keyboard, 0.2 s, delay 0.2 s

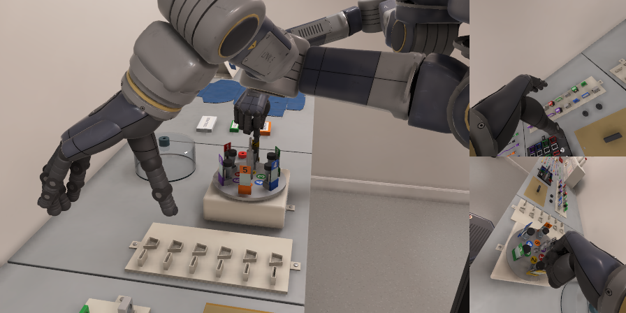R 61 442 1004, 0 100 0, -42 0 -91, 0, tips 21 44 81, 17 49 125, 7 44 74, -10 40 67, -23 38 60. L -127 252 397, 0 100 0, 98 0 -18, 96, tips 15 12 123, 21 -106 124, 4 -106 125, -13 -107 122, -28 -104 102. Base. Camera 612, 1 44 90, 100 -1 0

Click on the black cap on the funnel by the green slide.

R> d7 f17 s7 e5
